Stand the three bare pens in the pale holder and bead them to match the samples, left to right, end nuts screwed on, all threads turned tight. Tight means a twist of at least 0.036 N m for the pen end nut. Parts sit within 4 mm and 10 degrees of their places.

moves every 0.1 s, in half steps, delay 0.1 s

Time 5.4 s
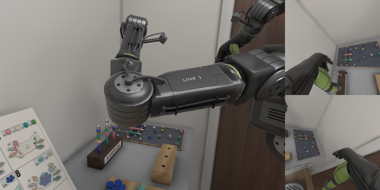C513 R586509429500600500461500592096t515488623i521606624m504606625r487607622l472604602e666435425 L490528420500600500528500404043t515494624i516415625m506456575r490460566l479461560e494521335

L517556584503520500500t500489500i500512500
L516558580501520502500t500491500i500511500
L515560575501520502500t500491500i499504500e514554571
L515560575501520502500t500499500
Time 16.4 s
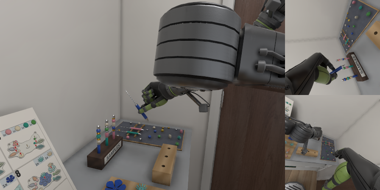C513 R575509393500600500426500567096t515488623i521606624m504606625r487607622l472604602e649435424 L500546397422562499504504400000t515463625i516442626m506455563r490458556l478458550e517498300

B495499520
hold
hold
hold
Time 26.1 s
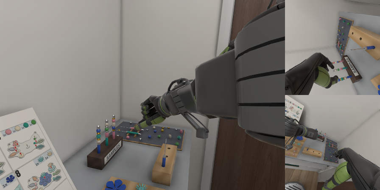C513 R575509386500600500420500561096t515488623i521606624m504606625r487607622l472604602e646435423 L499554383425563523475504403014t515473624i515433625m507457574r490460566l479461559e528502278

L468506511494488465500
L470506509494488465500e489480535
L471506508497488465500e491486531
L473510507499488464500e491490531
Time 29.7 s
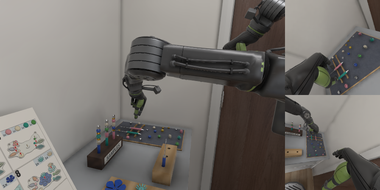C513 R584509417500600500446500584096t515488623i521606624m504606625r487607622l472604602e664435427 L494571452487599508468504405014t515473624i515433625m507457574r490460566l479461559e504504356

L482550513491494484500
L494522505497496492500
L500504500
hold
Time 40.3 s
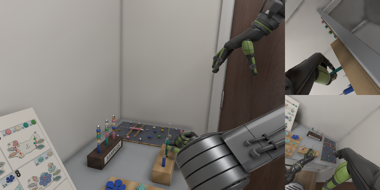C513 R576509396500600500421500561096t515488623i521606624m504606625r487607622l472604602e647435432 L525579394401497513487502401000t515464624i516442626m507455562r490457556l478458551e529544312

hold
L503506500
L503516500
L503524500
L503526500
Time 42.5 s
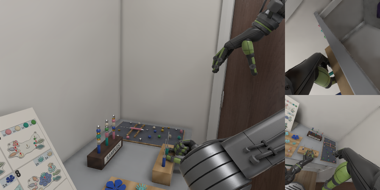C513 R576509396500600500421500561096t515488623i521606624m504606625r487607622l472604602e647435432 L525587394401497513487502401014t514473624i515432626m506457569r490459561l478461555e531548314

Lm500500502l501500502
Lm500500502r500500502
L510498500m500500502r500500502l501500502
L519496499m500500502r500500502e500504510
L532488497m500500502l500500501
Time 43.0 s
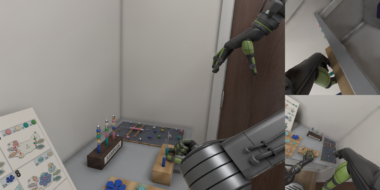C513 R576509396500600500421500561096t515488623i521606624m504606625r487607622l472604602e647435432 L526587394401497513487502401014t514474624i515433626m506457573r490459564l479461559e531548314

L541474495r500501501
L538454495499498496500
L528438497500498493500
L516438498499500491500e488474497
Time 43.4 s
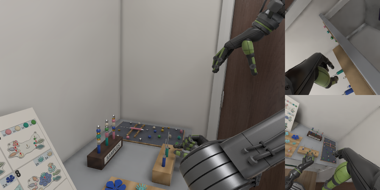C513 R576509396500600500421500561096t515488623i521606624m504606625r487607622l472604602e647435432 L533582393401498512488502401014t514474624i515433626m507457574r490460566l479461559e531549315

L509448499500500493500e486474498
L504468502499500496500
L503488500
hold
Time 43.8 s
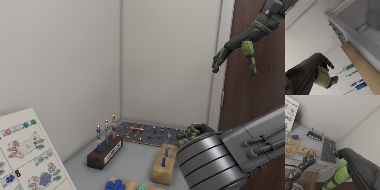C513 R575509396500600500421500561096t515488623i521606624m504606625r487607622l472604602e647435432 L535571393401504512488502401014t514474624i515433626m507457574r490460566l479461559e529544314

hold
L497466500
L486434498
L469424491
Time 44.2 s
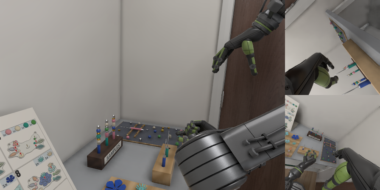C513 R576509396500600500421500561096t515488623i521606624m504606625r487607622l472604602e647435432 L534567393401504512488502401014t514474624i515433626m507457574r490460566l479461559e528543313

L451426486e483432453
L433440482500500500500
L418458478499500496500
L411476476499498488500
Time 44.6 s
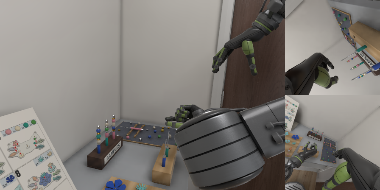C513 R576509396500600500421500561096t515488623i521606624m504606625r487607622l472604602e647435432 L521553389401505512488502401014t514474624i515433626m507457574r490460566l479461559e525530303

L411490476499496478500
L425510482499494471500
L441526486498494467500
L454532491498494467500
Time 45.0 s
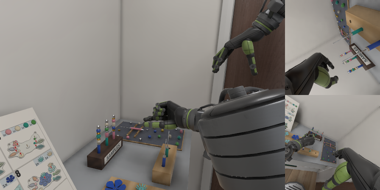C513 R576509395500600500421500561096t515488623i521606624m504606625r487607622l472604602e647435432 L502554385403522508492503400014t514474624i515433626m507457574r490460566l479461559e528519288

L463534493498494467500e503484490
L470534492498494467500e501484494
L473536493500492466500e499486498
L476536495500492466500
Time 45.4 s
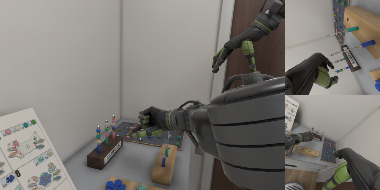C513 R576509396500600500421500561096t515488623i521606624m504606625r487607622l472604602e647435432 L494563383412547503498503400014t514474624i515433626m507457574r490460566l479461559e529516286

L478530496500494466500
L479528495503494466500
L479526495503492466500
L481524494503492466500
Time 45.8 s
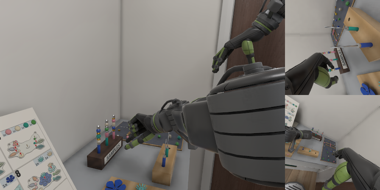C513 R576509396500600500421500561096t515488623i521606624m504606625r487607622l472604602e647435432 L489571381427568499505504400014t514474624i515433626m507457574r490460566l479461559e529514286

L482522496503494466500
L485522496503494466500
L485520496504494468500
L485520496505492466500
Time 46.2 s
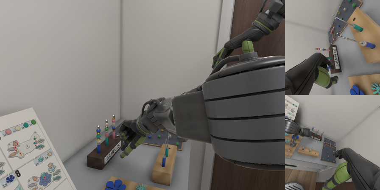C513 R576509396500600500421500561096t515488623i521606624m504606625r487607622l472604602e647435432 L485577380447585498511504401014t514474624i515433626m507457574r490460566l479461559e528512288

L485518496505492466500
L489514498504494472500
L493508497503496480500
L499502498503498490500
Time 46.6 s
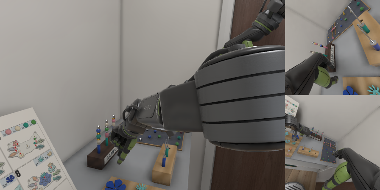C513 R576509396500600500421500561096t515488623i521606624m504606625r487607622l472604602e647435432 L482582380467594499517505402014t514474624i515433626m507457574r490460566l479461559e526510291

hold
hold
hold
B500500499
B501500492
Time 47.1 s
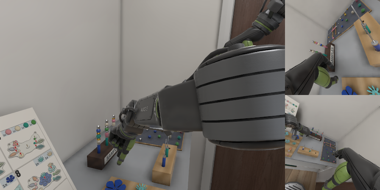C513 R576509396500600500421500561096t515488623i521606624m504606625r487607622l472604602e647435432 L482582379469595500517505402014t514474624i515433626m507457574r490460566l479461559e526510291

B503500480
B505500465
B507500452
B508499441
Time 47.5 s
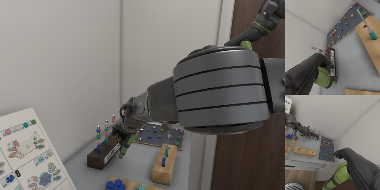C513 R577509401500600500426500567096t515488623i521606624m504606625r487607622l472604602e651435432 L483582392469595502510506401014t514474624i515433626m507457574r490460566l479461559e521510299

B509499434
B510499430
B510499428
B510499429
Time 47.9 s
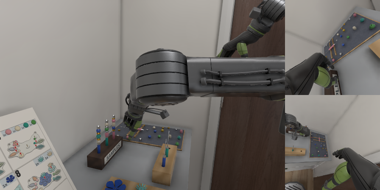C513 R584509417500600500441500581096t515488623i521606624m504606625r487607622l472604602e662435432 L490582427471595508489505401014t514474624i515433626m507457574r490460566l479461559e509510326

B509500435
B508500443
B506500453
B504500466
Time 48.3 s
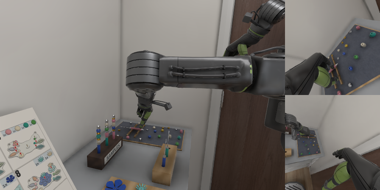C513 R593509429500600500457500590096t515488623i521606624m504606625r487607622l472604602e673435428 L503582457473595514471505405014t514474624i515433626m507457574r490460566l479461559e502510355

B503500480
hold
hold
hold
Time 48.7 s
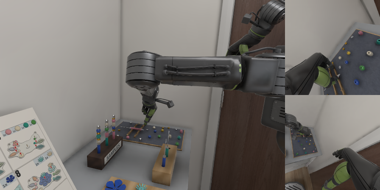C513 R596509431500600500462500592096t515488623i521606624m504606625r487607622l472604602e676435427 L507582464473595515466505406014t514474624i515433626m507457574r490460566l479461559e501509366

hold
hold
L484494505493498490500
L463492510488496479500
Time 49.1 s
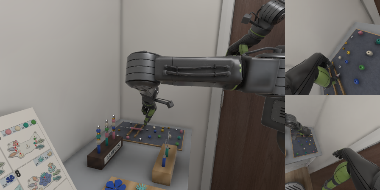C513 R596509431500600500462500592096t515488623i521606624m504606625r487607622l472604602e676435427 L507582464473595515466505406014t514474624i515433626m507457574r490460566l479461559e501510366

L451496514486494473500
L449504512484494472500
L460506509488496474500
L475506506492496481500
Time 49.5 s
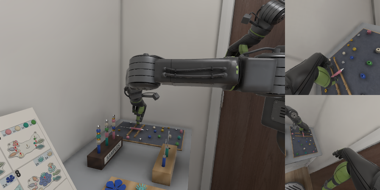C513 R596509431500600500462500592096t515488623i521606624m504606625r487607622l472604602e676435427 L496582467493600503471501404014t514474624i515433626m507457574r490460566l479461559e502511372

L490502503496498491500
hold
hold
hold
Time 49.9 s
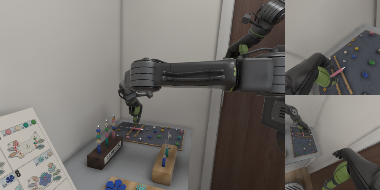C513 R596509431500600500462500592096t515488623i521606624m504606625r487607622l472604602e676435427 L494583467500600500472500404014t514474624i515433626m507457574r490460566l479461559e503514376

hold
hold
hold
hold
L493526515
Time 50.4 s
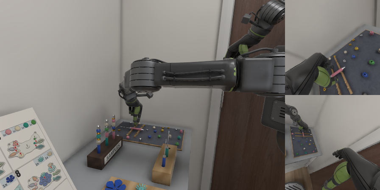C513 R596509431500600500462500592096t515488623i521606624m504606625r487607622l472604602e676435427 L493583467500600500472500404014t514474624i515433626m507457574r490460566l479461559e503514376

L487550527
L492550520
L497532507502500499500
L502518499
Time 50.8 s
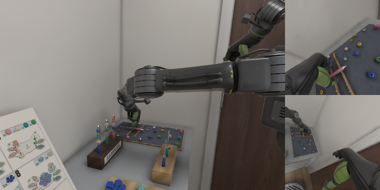C513 R596509432500600500462500592096t515488623i521606624m504606625r487607622l472604602e676435427 L491593471500600500471500404014t514474624i515433626m507457574r490460566l479461559e506520382

L503510498
L503502498
hold
hold
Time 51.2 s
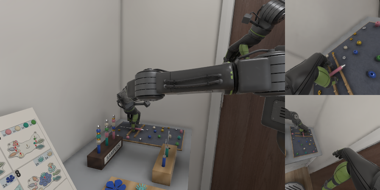C513 R596509431500600500462500592096t515488623i521606624m504606625r487607622l472604602e676435427 L491595471500600501472501404014t514474624i515433626m507457574r490460566l479461559e506522383

L503494498t501495500i501507500
L503488498
Lt501495500i501507500
Lt500496500i501507500
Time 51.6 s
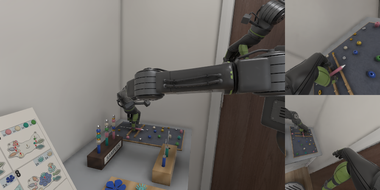C513 R596509432500600500462500592096t515488623i521606624m504606625r487607622l472604602e676435427 L491594471500600500471500404008t515470624i516438626m507457574r490460566l479461559e506522383

Lt500496500i501506500
Lt500496500i501507500
Lt500499500i500504499
Lt500496498i500507497m500500499
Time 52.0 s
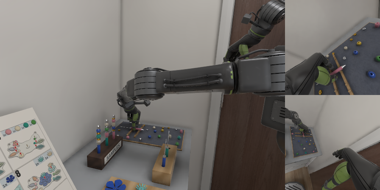C513 R596509431500600500462500592096t515488623i521606624m504606625r487607622l472604602e676435427 L491594471500600500472500404002t515467625i516444627m507457574r490460566l479461559e506521382

Lt500491497i501510496m500500497r500500497l501500497
L502496499
L503488498m500500497r500500497
L503478498t501491498m500500497r500500497l501499497e497484502
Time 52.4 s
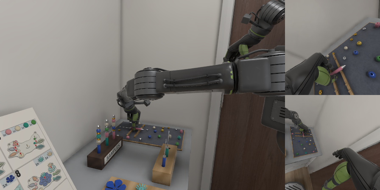C513 R596509431500600500462500592096t515488623i521606624m504606625r487607622l472604602e676435427 L491593471500600500472500404001t515467624i516445626m507457571r490460563l479461557e506521383

L502464499m500500497
L504454499500502503500m500500497r500500497
L515458494503504510500m500500497r500500497l500500498
L527464490507506520500
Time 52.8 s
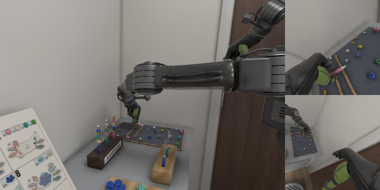C513 R596509431500600500462500592096t515488623i521606624m504606625r487607622l472604602e676435427 L492586471499600500471500404001t515466624i516445626m507457568r490460560l479460554e505517381

L538466487510510527500m500500497r500499498l500500498
L542464487512512531500
L544462486513512532500
L545462484515510531500t502491497m500499498r499499499l500499499
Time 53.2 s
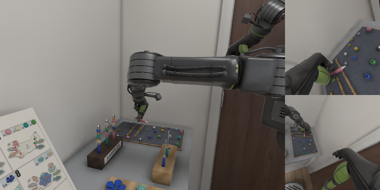C513 R596509431500600500462500592096t515488623i521606624m504606625r487607622l472604602e676435427 L498580469481598508465501406001t515466624i516445626m507456565r490459558l479460552e502509373

L545464484514510529500
L547466486514512529500
L547468486517512530500t501492498r500499499l500499499e498496477
L547468486519512530500
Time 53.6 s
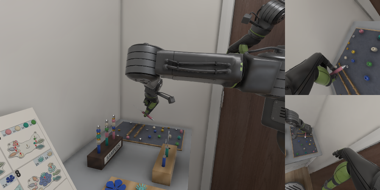C513 R596509431500600500462500592096t515488623i521606624m504606625r487607622l472604602e676435427 L508571466459588523455502411001t515466624i516445626m507455563r490459557l478459551e501505366

L547472483518512529500
L548472485518512529500
L548474485520510528500
L550476484520510528500
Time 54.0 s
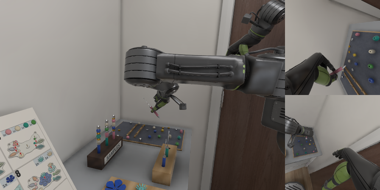C513 R596509431500600500462500592096t515488623i521606624m504606625r487607622l472604602e676435427 L517565463444573539447504415001t515467624i516446626m507455563r490458556l478458551e500507360

L550478484523512528500
L551480485523512528500
L552482482522512526500
L550482484523512525500
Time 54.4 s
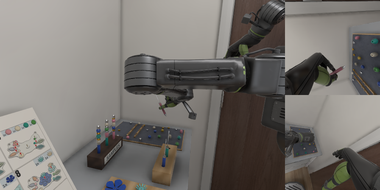C513 R596509431500600500462500592096t515488623i521606624m504606625r487607622l472604602e676435427 L528560460435553554439506421001t515467624i516446626m507455563r490458556l478458551e500512358

L541488488520508520500
L531492492513506515500t501490497r500499499
L516494495
L506496498502502503500
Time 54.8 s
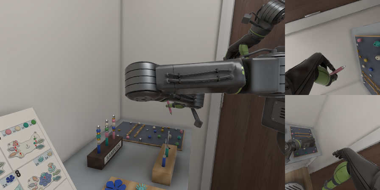C513 R596509431500600500462500592096t515488623i521606624m504606625r487607622l472604602e676435427 L535558458432537564434507425001t515467624i516445626m507455563r490457556l478458551e501516359

hold
hold
B500500501
B498500509
B495499524
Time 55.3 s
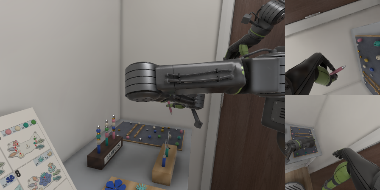C513 R596509431500600500462500592096t515488623i521606624m504606625r487607622l472604602e676435427 L535557458432536564433507426001t515466624i516445626m507455563r490457556l478458551e501516359

B492498541
B490498554
B488497562
L503498498 B487497565
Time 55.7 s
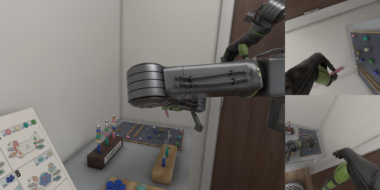C513 R591509424500600500452500587096t515488623i521606624m504606625r487607622l472604602e671435429 L527557444425536556442507419001t515466624i516445626m507455563r490457556l478458551e504516341

B487497563
B489498557
B491498545
B494499530
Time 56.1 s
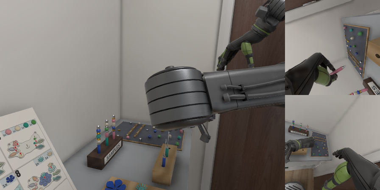C513 R585509410500600500436500577096t515488623i521606624m504606625r487607622l472604602e662435430 L518557418416536541459507409001t515466624i516445626m507455563r490457556l478458551e515516313

B497499514
hold
hold
hold
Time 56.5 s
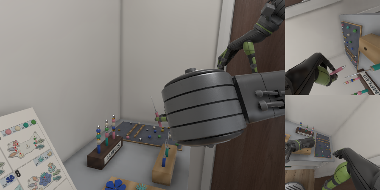C513 R583509406500600500432500573096t515488623i521606624m504606625r487607622l472604602e660435431 L517557410414536536464507407001t515466624i516445626m507455563r490457556l478458551e520516305

hold
hold
L531500502501496512500
L556510506502494523500
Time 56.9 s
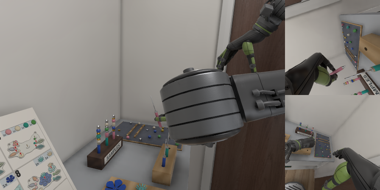C513 R583509406500600500432500573096t515488623i521606624m504606625r487607622l472604602e660435430 L517558410414536536464507407001t515466624i516445626m507455563r490457556l478458551e519516305

L557540508504492529500
L544564506506490533500
L528566502504492529500e509568560
L517548500502494520500
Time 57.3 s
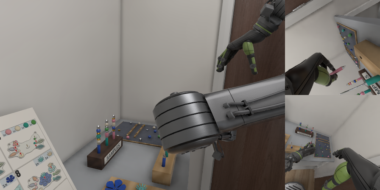C513 R583509407500600500432500573096t515488623i521606624m504606625r487607622l472604602e660435431 L526565411407516531468502405001t515466624i516445626m507455563r490457556l478458551e518529319

L510524500501496512500
hold
hold
Lt502491497i501508497
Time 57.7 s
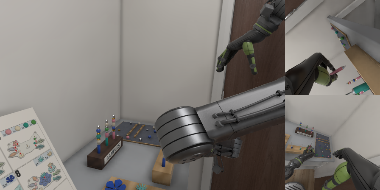C513 R583509406500600500432500573096t515488623i521606624m504606625r487607622l472604602e660435430 L528572411404507529471500404001t515466624i516445626m507455563r490457556l478458551e520536325

hold
hold
L502498499
hold
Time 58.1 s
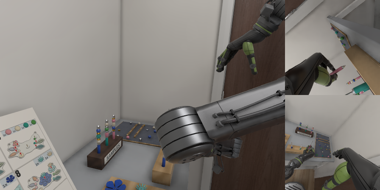C513 R583509406500600500432500573096t515488623i521606624m504606625r487607622l472604602e660435430 L528572411404507529471500404001t515466624i516445626m507455563r490457556l478458551e520536325

hold
hold
L507512493506500508500
L511526487511500515500
L510526490
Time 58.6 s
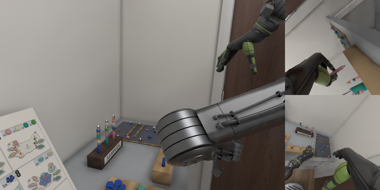C513 R583509406500600500432500573096t515488623i521606624m504606625r487607622l472604602e660435430 L528573410404504529471501404001t515466624i516445626m507455563r490457556l478458551e520537325

L506518498502500503500
L503514500
L503512500
L503508500
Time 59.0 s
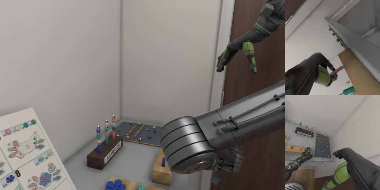C513 R583509406500600500432500573096t515488623i521606624m504606625r487607622l472604602e660435430 L529578409404499529471503404001t515466624i516445626m507455563r490457556l478458551e522541326

hold
hold
hold
L503506500
L503516500
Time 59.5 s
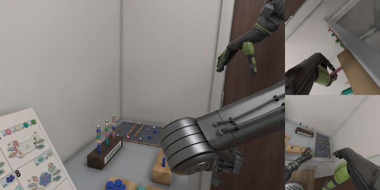C513 R583509406500600500432500573096t515488623i521606624m504606625r487607622l472604602e660435430 L529579409404499529471503404001t515466624i516445626m507455563r490457556l478458551e522542326

L503524500e503508510
L503526500
L503522500
L504520499
